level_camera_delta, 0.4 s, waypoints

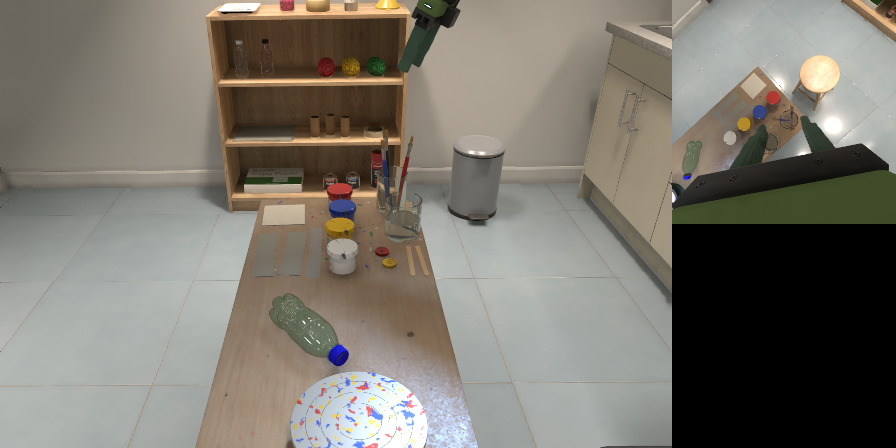R 156 287 1201, -35 92 15, 49 5 87, 57. Camera 644, -1 49 87, 100 1 0

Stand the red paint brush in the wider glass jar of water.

R500597501499500498500
